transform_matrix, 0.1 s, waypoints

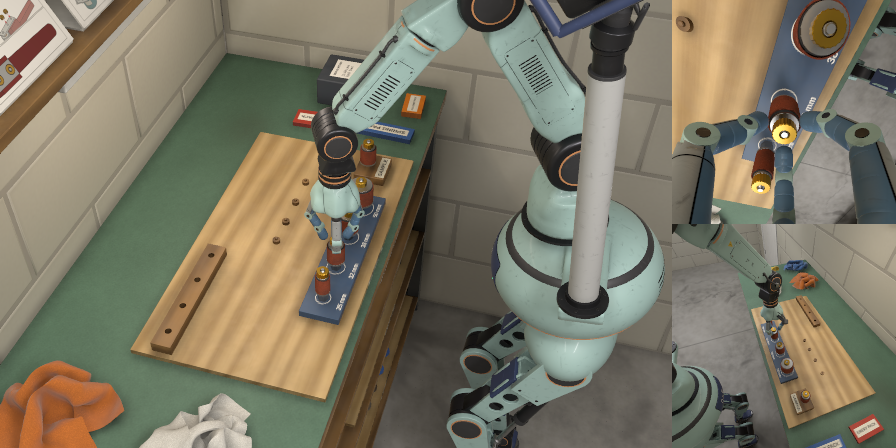R 377 166 113, -1 0 -100, -98 19 1, 34, tips 0 -25 147, 22 13 147, -22 13 147. Base. Camera 49 1290 1268, 20 -69 -69, -96 -28 0
matrix: -0.191 -0.982 -0.007 0.377 -0.982 0.191 -0.003 0.166 0.004 0.006 -1.000 0.113; gripper: 0.034; thumb: 0.000 -0.025 0.147; index: 0.022 0.013 0.147; middle: -0.022 0.013 0.147
base: 0.000 0.000 0.000

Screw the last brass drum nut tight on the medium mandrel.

matrix: -0.203 -0.979 -0.007 0.377 -0.979 0.203 -0.003 0.166 0.004 0.006 -1.000 0.113; thumb: 0.000 -0.025 0.146; index: 0.022 0.012 0.147
